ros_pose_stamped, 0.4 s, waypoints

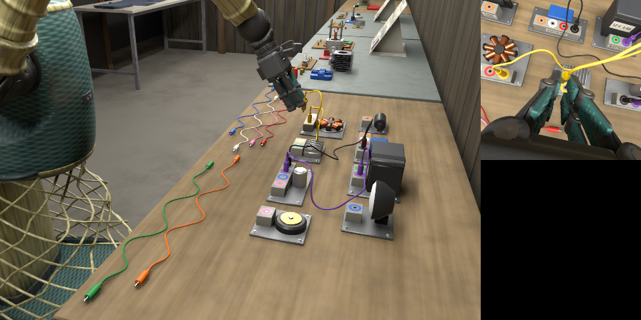R 801 -26 136, 52 -10 -85, -26 -96 -4, 12. Base. Camera 755 -1140 501, -8 89 -44, 100 10 0
pose: {position: {x: 0.8007, y: -0.0255, z: 0.1361}, orientation: {x: 0.952, y: -0.132, z: 0.275, w: 0.014}}
gripper: {position: 0.0115}
base: {forward: 0.0000, left: 0.0000, turn_left: 0.000}

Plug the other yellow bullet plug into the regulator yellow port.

pose: {position: {x: 0.7962, y: -0.0435, z: 0.1027}, orientation: {x: 0.950, y: -0.106, z: 0.292, w: 0.034}}
gripper: {position: 0.0000}
base: {forward: -0.0001, left: 0.0000, turn_left: 0.000}
